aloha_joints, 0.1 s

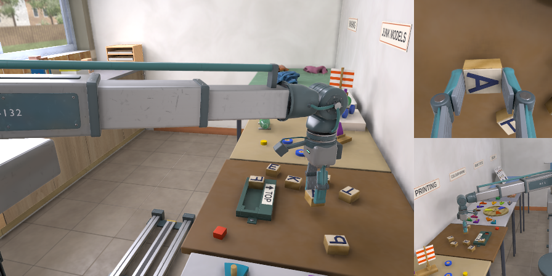R joints -30 85 172 150 0 -85 9, 725 388 743, 0 0 -100, -35 94 0, 40. Torso joints 550. Camera 664 -314 1152, -26 89 -36, 96 27 -4
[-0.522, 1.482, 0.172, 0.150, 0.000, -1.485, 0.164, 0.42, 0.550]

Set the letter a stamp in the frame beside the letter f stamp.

[-0.548, 1.501, 0.162, 0.140, 0.001, -1.503, 0.518, 0.33, 0.550]
